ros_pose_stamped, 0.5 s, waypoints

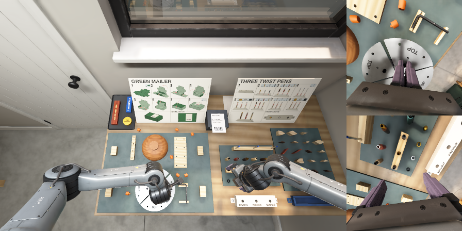R 219 -299 990, 0 0 -100, -86 -51 0, 94. L 166 51 939, 0 1 -100, -96 -27 0, 9. Base. Head 0 69. Camera 216 0 1814, 36 0 -93, 0 -100 0
right_pose: {position: {x: 0.2192, y: -0.2994, z: 0.9897}, orientation: {x: -0.870, y: 0.494, z: 0.000, w: 0.000}}
right_gripper: {position: 0.0940}
left_pose: {position: {x: 0.1661, y: 0.0506, z: 0.9393}, orientation: {x: -0.796, y: 0.606, z: 0.002, w: 0.002}}
left_gripper: {position: 0.0085}
base: {forward: 0.0000, left: 0.0000, turn_left: 0.000}
head: {pan: 0.001, tilt: 1.200}

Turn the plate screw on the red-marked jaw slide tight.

right_pose: {position: {x: 0.2197, y: -0.2992, z: 0.9897}, orientation: {x: -0.870, y: 0.494, z: 0.001, w: 0.001}}
left_pose: {position: {x: 0.1665, y: 0.0502, z: 0.9387}, orientation: {x: -0.369, y: 0.930, z: 0.000, w: 0.001}}
left_gripper: {position: 0.0000}
base: {forward: -0.0003, left: 0.0000, turn_left: 0.000}
head: {pan: 0.005, tilt: 1.198}
